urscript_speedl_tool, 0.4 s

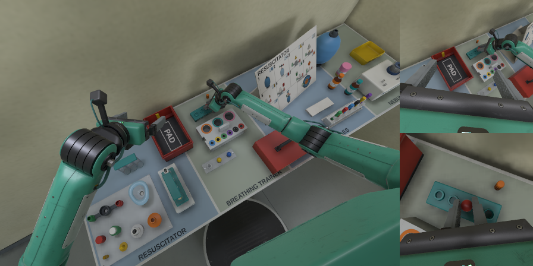R -3 844 538, -51 82 26, 46 0 89, 22. L -188 473 264, 17 68 71, 98 -7 -18, 110. Base. Camera 895, -4 91 41, 100 5 0

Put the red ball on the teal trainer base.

speedl(in_tool([-0.008, -0.001, 0.011, 0.00, -0.01, 0.00]), a=5) # right
rq_move(170) # right
speedl(in_tool([0.000, 0.000, 0.000, 0.00, 0.00, 0.00]), a=5) # left
rq_move(0) # left
set_base([0.000, 0.000, 0.000])
